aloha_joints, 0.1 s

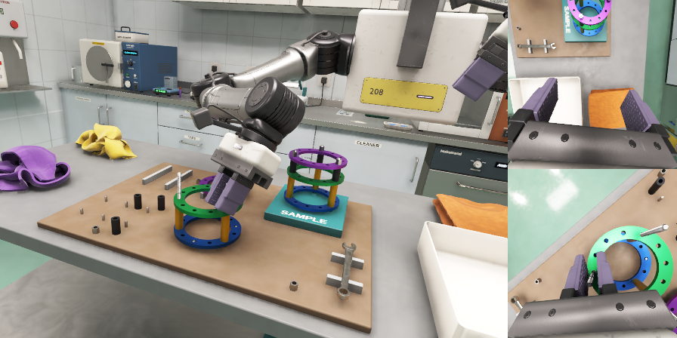R joints 63 39 -65 93 -143 90 76, 642 -269 95, 48 -27 -84, -49 -87 0, 16. L joints 76 31 -52 115 -80 97 -18, 435 64 295, -7 -45 -89, -98 19 -1, 94. Torso joints 339. Camera 1055 -87 317, -89 -29 -34, -34 94 8
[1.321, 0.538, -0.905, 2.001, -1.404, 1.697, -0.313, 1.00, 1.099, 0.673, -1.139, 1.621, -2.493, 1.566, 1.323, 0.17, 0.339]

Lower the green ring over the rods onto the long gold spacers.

[1.321, 0.538, -0.905, 2.000, -1.404, 1.697, -0.314, 1.00, 1.099, 0.673, -1.140, 1.620, -2.494, 1.567, 1.323, 0.32, 0.339]
